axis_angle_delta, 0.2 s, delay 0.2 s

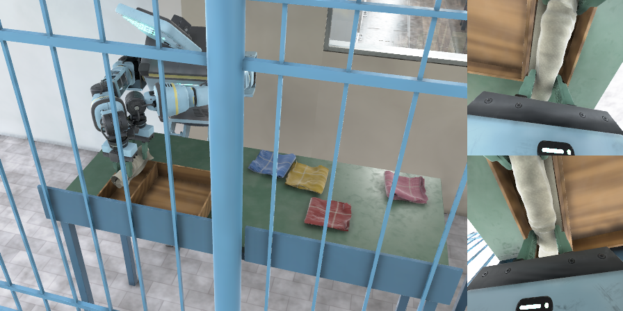R 672 -111 120, -4 1 -100, 19 98 0, 35. L 558 -89 118, 10 -2 -100, -19 -98 0, 36. Base. Camera 2004 441 1170, -81 -10 -58, -12 99 0

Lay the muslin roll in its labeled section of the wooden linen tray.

right position: -0.1 0.1 0.0; rotation: -0.19 0.82 0.53 0.3; gripper: 2.5
left position: 0.1 0.0 0.0; rotation: -0.63 -0.74 0.22 0.4; gripper: 2.7
base: 0.6 -1.7 0.6
